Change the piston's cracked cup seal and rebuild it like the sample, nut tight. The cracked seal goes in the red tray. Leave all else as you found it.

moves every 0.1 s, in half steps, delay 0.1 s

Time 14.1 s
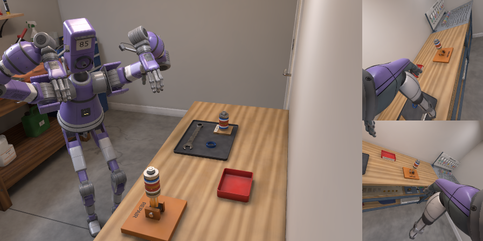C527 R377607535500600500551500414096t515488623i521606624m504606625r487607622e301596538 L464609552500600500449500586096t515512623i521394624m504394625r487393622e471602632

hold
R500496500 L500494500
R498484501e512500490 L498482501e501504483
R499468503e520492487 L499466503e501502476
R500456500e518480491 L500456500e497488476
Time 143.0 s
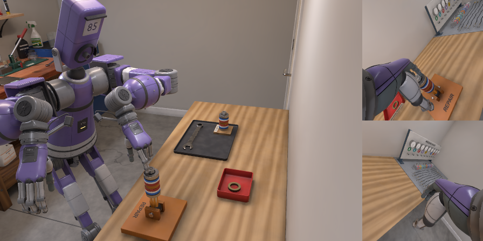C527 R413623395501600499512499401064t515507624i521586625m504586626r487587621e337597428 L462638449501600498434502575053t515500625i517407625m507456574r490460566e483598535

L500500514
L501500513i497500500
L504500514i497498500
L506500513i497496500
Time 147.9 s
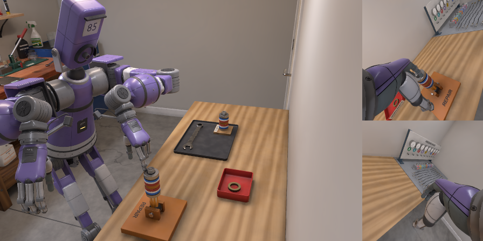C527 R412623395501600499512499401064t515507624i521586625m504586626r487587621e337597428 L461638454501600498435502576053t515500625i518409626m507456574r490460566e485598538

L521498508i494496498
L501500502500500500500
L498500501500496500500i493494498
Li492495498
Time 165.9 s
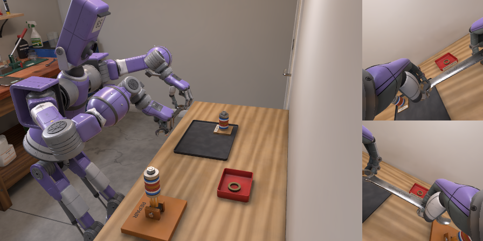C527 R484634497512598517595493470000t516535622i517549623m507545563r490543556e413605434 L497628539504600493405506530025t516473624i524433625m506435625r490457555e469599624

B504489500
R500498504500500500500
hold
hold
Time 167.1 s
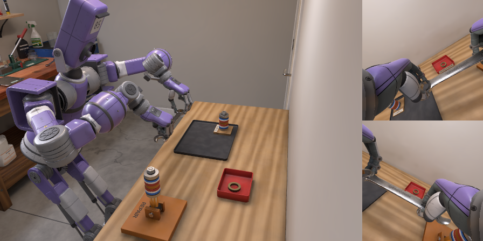C527 R483636488512598517595493471000t517535622i517549623m507545563r490543556e409606426 L496630530504600493404506529025t516473624i524433625m506435625r490457555e471599615

R472508421501496502500 L464510424500496500500
R474504424501496502500 L465506425500496500500e517490414
R479508440 L473510442500498500500t499474491e510492437
R487518461 L483518461
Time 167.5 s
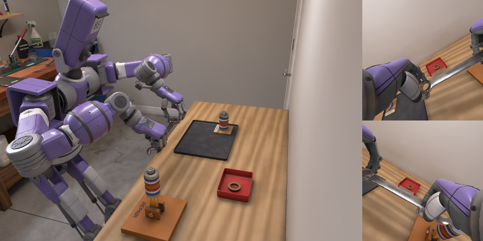C527 R477638471511598517596494474000t518535622i517549623m507545563r490543556e393607419 L489632514504600493404506526025t516473624i524433625m506435625r490457555e476599598

R494526483500500500500 L491526482500500500500
R498524494 L496526493
R500516500 L499518498
R500504500
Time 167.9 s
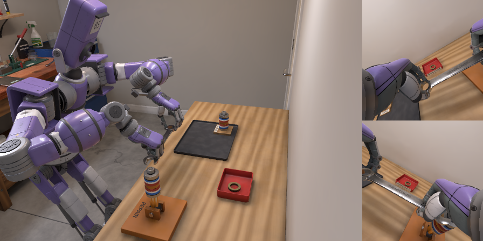C527 R476643466511598517597493475000t518535622i517549623m507545563r490543556e387609417 L487637509504600493403506525025t516474624i524433625m506435625r490457555e477601592

hold
Rt504519493i504482491r500501500
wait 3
R502498499 L499500498
R504498495 L501500494
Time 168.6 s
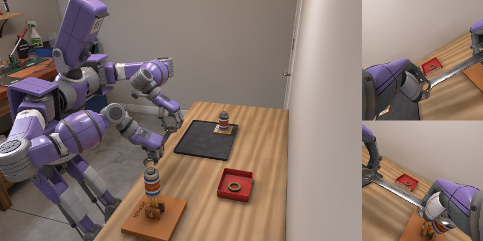C527 R476644466511598517597493475000t518535622i517549623m507545563r490543556e387609417 L487638509504600493403506525025t516474624i524433625m506435625r490457555e477601592

R505498490 L504500491
R506498487 L504500488
R504498488 L504500488
R502498492 L501500490
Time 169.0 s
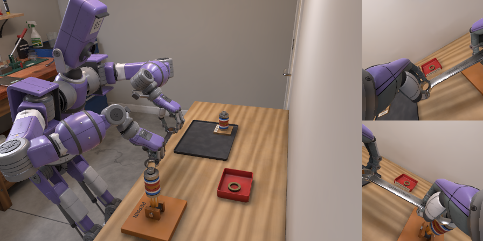C527 R477644464511598517597493475000t518535622i517549623m507545563r490543556e387609417 L488638507504600493403506525025t516473624i524433625m506435625r490457555e477601590

R500498493 L500500493
R500498493 L498500494
L498500494
R500498496 L498500494
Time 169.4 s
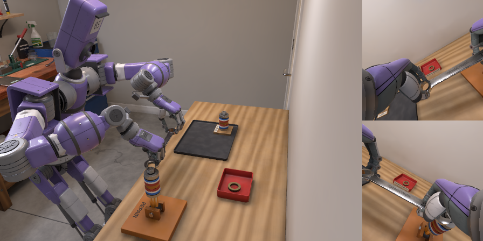C527 R477643462511598517597493475000t518535622i517549623m507545563r490543556e386609417 L488638505504600493403506525025t516473624i524433625m506435625r490457555e477601589

R501498494
R501498494 L498500494
R501498494 L500500496
L500500496
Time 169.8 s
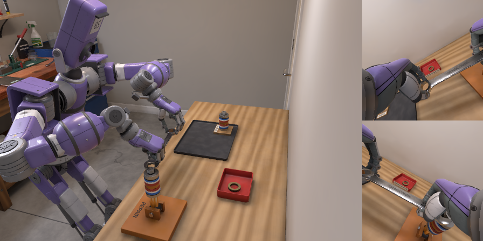C527 R477643461511598517597493475000t518535622i517549623m507545563r490543556e385609417 L488638504504600493403506525025t515473624i524433625m506435625r490457555e477601588

R501498494 L500500496
R501498494 L498500494
R500498493 L498500494
R500500493 L498500494
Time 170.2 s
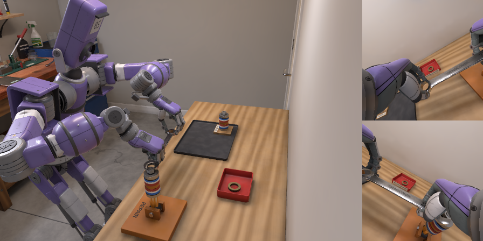C527 R477643460511598517597493475000t518535622i517549623m507545563r490543556e385609417 L488638503504600493403506525025t515473624i524433625m506435625r490457555e477601587

R502500492 L499500491
R501498490 L498500489
R501498487 L498500489
R501498487 L499500487
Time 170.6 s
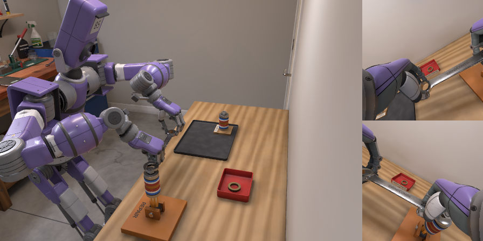C527 R477643459511598517597493475000t518535622i517549623m507545563r490543556e384609417 L488638502504600493403506525025t515473624i524433625m506435625r490457555e477601585

R500498500500500500500 L500500500500500500500
L499500506
hold
hold
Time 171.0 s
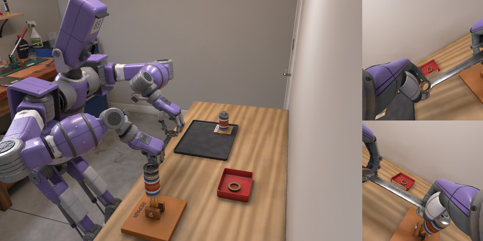C527 R477644458511598517597493475000t517535622i517549623m507545563r490544556e383609417 L488638501504600493403506524025t515473624i524433625m506435625r490457555e477601584

Rt503519493
hold
L499500503500502500500i497519493
R501498502502502499500 L503500501500504500500
R503498501502504499500 L509500499500506500500
R504498500500506500500 L511498498499506498500
R503498498 L510498496499506498500
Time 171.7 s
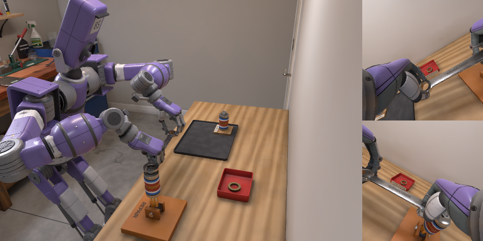C527 R477643458512598517596493474000t517535622i517549623m507545563r490544556e383609417 L488638501504600493404506526025t516474624i524433625m506435625r490457555e477601585

R501498494500502500500 L505500492
R501498490 L501500490
R500498488 L498500489
R500498488 L498500489
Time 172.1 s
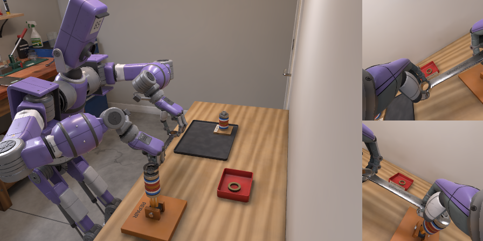C527 R477643457512598517596493472000t517535622i517549623m507545563r490543556e383609417 L490637499504600492404506528025t515474624i524433625m506435625r490457555e477602584

hold
hold
hold
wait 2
R502500496503508501500 L510500494500508500500
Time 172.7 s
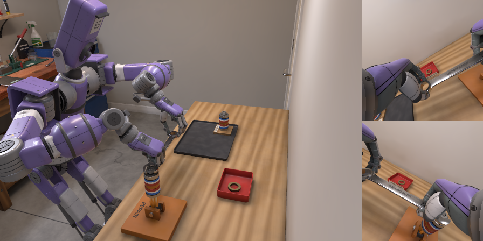C527 R477643456512598516596493472000t518535622i517549623m507545563r490543556e383609417 L490637498504600492404506528025t515474624i524433625m506435625r490457555e477602583

R507498496503516501500 L526500488500516500500
R510500494500524500500 L542500481500524500500
R512500493500530500500 L554500473500532500500
R514498491500534500500 L558500468500534500500
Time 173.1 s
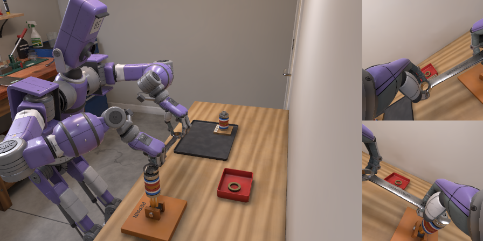C527 R478643456513598516593493465000t518535622i517549623m507545563r490543556e385609417 L494637497504600492406506535025t515474624i524433625m506435625r490457555e477602584

R514498489500536500500 L559498463499536498500e500500488
R513498487502534499500 L554498459499536498500e499500479
R511498488502534499500 L551498456499536498500e498502471
R510500486500532500500 L547500454499534498500
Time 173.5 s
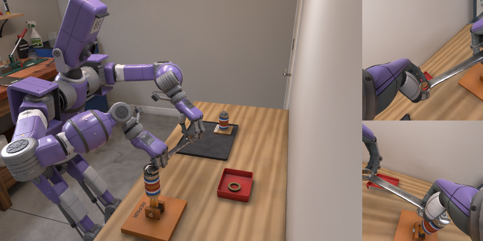C527 R481643454516598512582493443000t517535622i517549623m507545563r490544556e392610419 L506638490501600492418505557025t515474624i524433625m506435625r490457555e477603582

R510500486500532500500 L544500453497532499500
R507500489500526500500 L532500461497524499500
R504500491500516500500 L519500474499516498500
R503500493500508500500 L509500485499510498500
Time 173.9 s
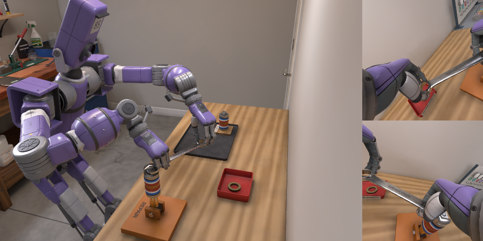C527 R483643452519598508566493425000t517535622i517549623m507545563r490544556e398610421 L516637481499600491433506574025t515474624i524434625m506436625r490457555e476604573

hold
R500498496
Li497518494m500510496
hold
hold
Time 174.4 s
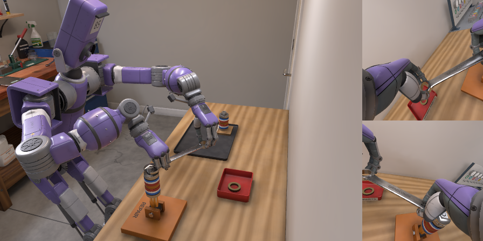C527 R484643451519598507562493422000t518535622i517549623m507545563r490544556e399610421 L518638479499600491437506578025t515474624i523434625m506436625r490457555e476604570

R501498502500494500500 L491498513500494500500
R502498511500486500500 L488500529500488500500
R514500534502484499500 L498500553500486500500
R526500552503484501500 L508502573500484500500
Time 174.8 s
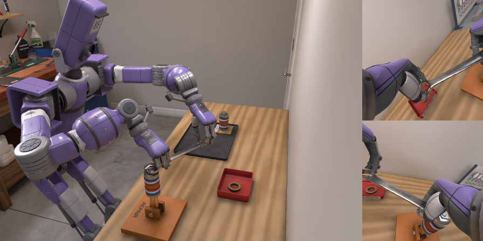C527 R484643453519598508567493426000t517535622i517549623m507545563r490544556e399610421 L516637482499600491433506574025t515474624i523433625m506435625r490457555e476604574

R515500550501476502500 L487500577500476500500e505494575
R495498534500468500500 L457500567500468500500
R476496518502464499500 L433500552502466499500
R471498511502462499500 L426500544503466501500
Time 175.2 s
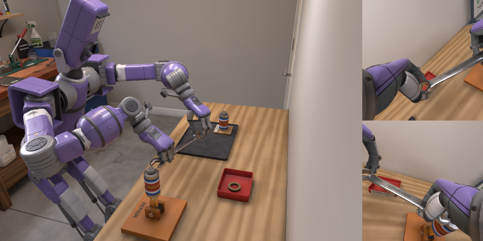C527 R485643462517598511580493440000t517535622i517549623m507545563r490544556e401611422 L511637498502600491420507559025t515474624i523433625m506435625r490457555e477604589

R474500512502462499500 L426500540501466502500
R477498512502464499500 L425500538501464502500e499488510
R476498510500464500500 L422500530501464502500e500486493
R473498505501464502500 L420500522501466502500e501490476
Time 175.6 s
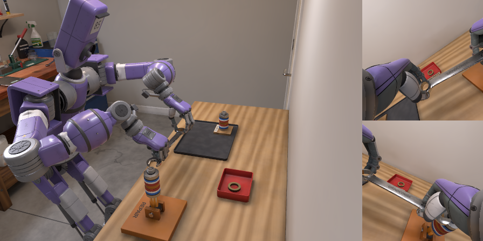C527 R480643465513598515593493464000t517535622i517549623m507545563r490544556e392610419 L495637506504600492407507535025t515474624i523433625m506435625r490457555e477602594

R472498504503462501500 L416502517501466502500e502484466
R470500505503462501500 L414502514501464502500e500466451
R472498504502462499500 L414500509501464502500e495446439
R472498501501464502500 L417500503501466502500t499474492e489440429
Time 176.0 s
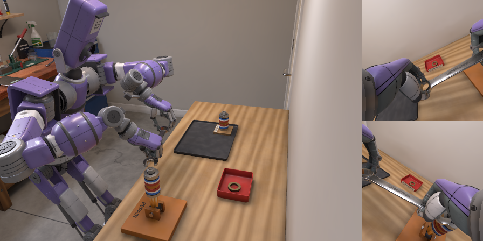C527 R473644466508598518599493491000t517535622i517549623m507545563r490544556e384609417 L477638510506600493401507509025t515474624i523433625m506435625r490457555e477598587

R473498498501464502500 L418498497501466502500e480438420
R475498497503466501500 L424498491501468502500e475440419
R482500497502474499500 L441500492501476502500e476450435
R487500499502484499500e493498500 L461502494501484502500e479464456
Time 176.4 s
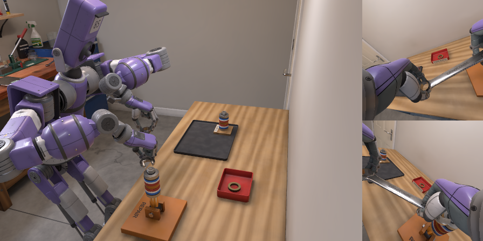C527 R467644465503598520599494516000t518535622i517549623m507545563r490543556e377608416 L460637509507600495401506484025t515474624i523433625m506435625r490457555e474585571

L482498497e486478478
R498498501501498502500
hold
hold
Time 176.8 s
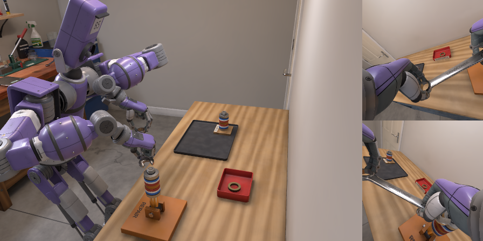C527 R466643465503598520597493521000t517535622i517549623m507545563r490543556e375608416 L457637508507600495402506479025t515474624i523433625m506435625r490457555e471580566

hold
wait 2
R501500497 L501502497
R503500493 L503502493t498474491e493492493
R504500491t502519493i504482490 L504500491e491484494
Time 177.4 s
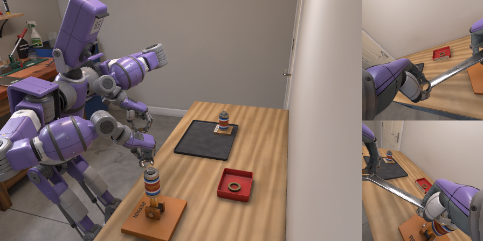C527 R466644465503598520597493521000t517535622i517549623m507545563r490543556e376608416 L457638508507600495402506479025t515474624i523433625m506435625r490457555e471580566

R504498491 L504498491e490478495
R505498492 L502500492e492484495
R503498493 L503500493e490480495
R503500493 L503500493e490482495
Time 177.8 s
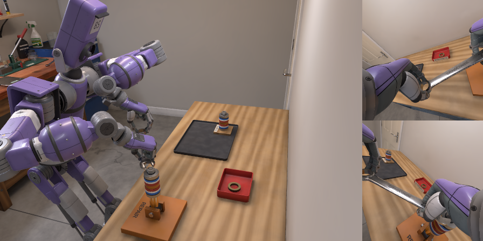C527 R467643463503598520598493521000t517535622i517548622m507545563r490543556e376608416 L458637506507600495402506479025t515474624i523433625m506435625r490457555e469577564

R503498493 L503498493e490482495
R503498493 L503500493e490484495
R505498492 L503500493e489484493
R505500492 L502502492e490488492
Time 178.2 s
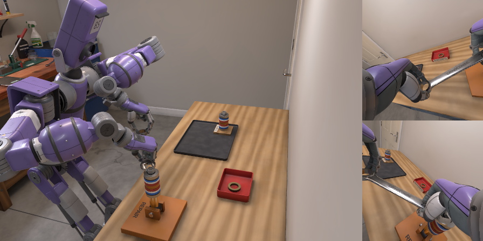C527 R468644461502598520598493521000t517535622i517548622m507545563r490544556e376608416 L459638505507600495402506479025t515474624i523433625m506435625r490457555e467573564

R505498492i503483492 L504500491e489484493
R505498492 L505500492e490484495
R505498492 L505498492e494494494
R505498492 L504498491
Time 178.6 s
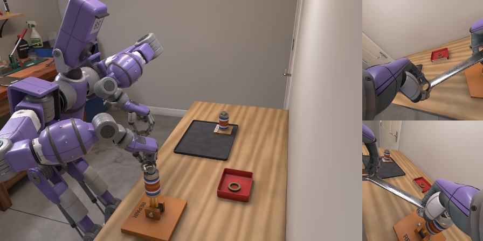C527 R469643460503598520598493521000t517535622i518549623m507545563r490544556e376608416 L459638503507600495402506479025t515474624i523433625m506435625r490457555e465569563

R505500492 L504502491
R505498490i503482490 L504500491
R505498490 L504500491
R505498492 L503500493
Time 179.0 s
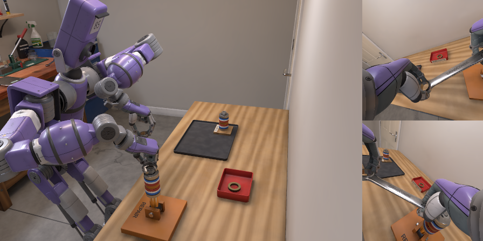C527 R470644458503598520598493521000t517535622i518548623m507545563r490543556e376608416 L460638501507600495402506479025t515474624i523433625m506435625r490457555e465570562

L502500496
hold
hold
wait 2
R504498500501508502500 L514500503500508500500t497474491m501511495
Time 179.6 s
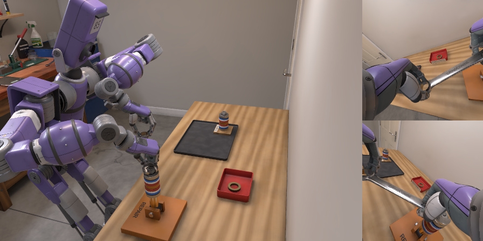C527 R470644457503598520598493521000t517535622i518548622m507545563r490543556e376608416 L461638500507600495402506479025t515474624i523433625m506435625r490457555e465570561

R507498500501516502500 L532500506502516499500
R513500501501524502500 L551500506500526500500
R514500500500532500500 L566500503500534500500
R518500498500536500500 L575500500499538498500e518508567
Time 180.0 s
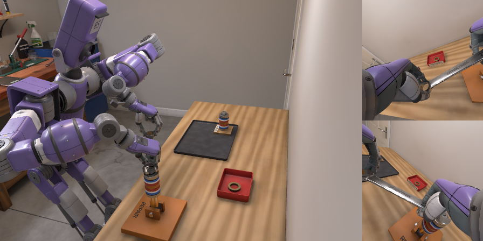C527 R472644457505598520600494507000t517535622i518548622m507545563r490544556e377608416 L468638501506600495400505492025t515475624i523434625m506436625r490457555e467571567

R518500498503538501500 L577500494499538498500
R518498495503538501500t503520493i503484492 L578498489499540498500
R517500494500538500500 L576500483499540498500
R516500492500538500500 L576500478499538498500i499516494m500509496
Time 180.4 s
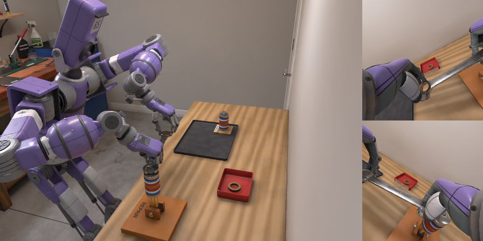C527 R476644457510598518598494480000t517535622i518548622m507545563r490544556e381608416 L484638500504600493402505520025t515475624i523435625m506436625r490457555e471574580

R518498491502536499500 L573498473499538498500e507518519
R517498489502536499500 L571498467499538498500
R516498488500538500500 L570498461499540498500
R515498486501538502500 L567500456499538498500
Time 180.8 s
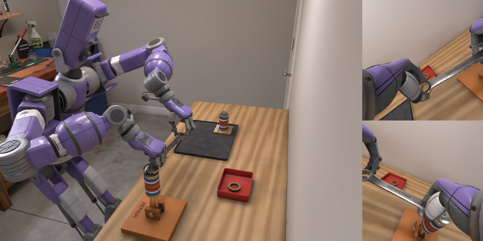C527 R479644456515598515590493457000t517535622i517548622m507545563r490544556e387609417 L497638495502600493410505543025t515476625i523436625m507436624r490457555e473579585

R514498484500538500500 L564500452496538498500
R514498484500536500500 L558500449496538498500
R511498484500534500500 L552498448497536499500e502526458
R509498485502526499500 L539498454497528499500
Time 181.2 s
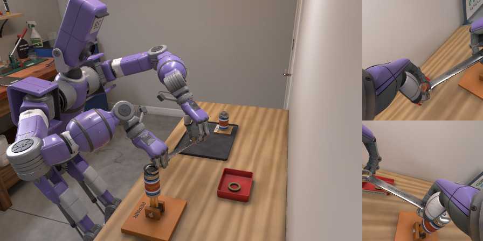C527 R482644453518598510573493432000t517535622i517548622m507545563r490544556e394610419 L512638486499600492427505568026t515477625i523436625m507437624r490457555e475586580

R506498487502520499500 L527498464496520498500i498513495m500507497
L514500477
hold
L502498492499502498500
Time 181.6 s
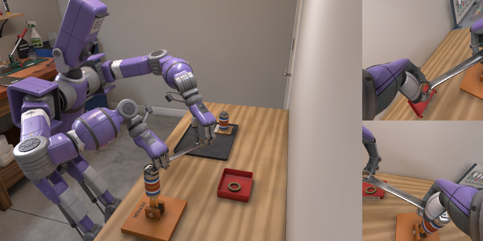C527 R483644452520598508565493424000t517535622i517548622m507545563r490544556e398610421 L516638481499600492435505576026t515478625i523437624m507437624r490457555e475589573

R500498493501500502500
hold
hold
R502498492500506500500 L509498485497506499500
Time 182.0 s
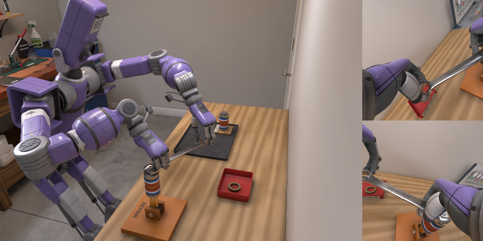C527 R483644452519598508565493424000t517535622i517548622m507545563r490544556e398610421 L516638481499600492435505576026t515478625i523437624m507437624r490457555e475589573

R503498489500512500500 L516498473497512499500
R506498487502518499500e512492504 L523500462498520501500
R507498484502522499500 L530500453498524501500
R505498482501524502500 L529500449497526499500
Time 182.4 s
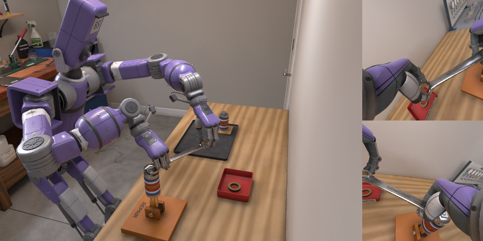C527 R484643451520598506557493418000t517535622i517548622m507545563r490544556e400610422 L520637476498600492443505582026t515478625i523437624m507438624r490457555e474592568

R504500483501524502500 L525498449499524498500
R502498485500520500500 L518498458499520498500t498468490i499511496m499506498
R501500487500512500500 L510502470497514499500
L504502481
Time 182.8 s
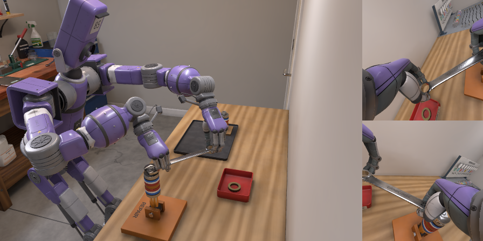C527 R485644449521598502544493410000t518535622i517548622m507545563r490544556e405610424 L524637469497600493456505590026t515479625i523438624m506438624r490457555e468597550

hold
hold
hold
hold
R497498495503494501500 L494498502497494499500
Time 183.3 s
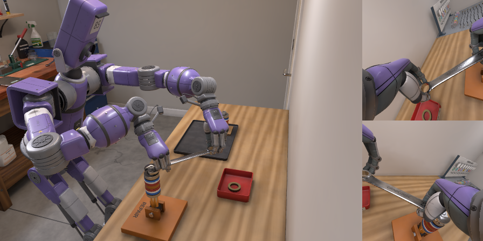C527 R485644449521598502542493410000t518535622i517548622m507545563r490544556e405610424 L525638468497600493458505590026t515479625i523438624m506438624r490457555e465597545

R500498500503488501500 L492498517497488499500
R516498518500486500500 L504500540498488501500
R532496536500486500500 L519498557498488501500
R530484540500478500500 L512484568498480501500i498516495m500510496e523472589
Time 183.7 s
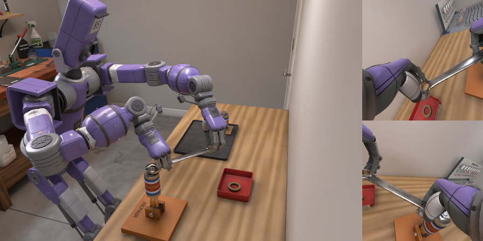C527 R487643451520598504549493413000t518535622i517548622m507545563r490543556e405610424 L525637474498600492450506587025t515474624i524433625m506435625r490457555e472597557

R516472533502472499500 L489474569499474503500
R499468532502466499500 L466470573501470502500
R491476539503466501500 L456476580501468502500
R493482552503466501500 L455482590501468502500
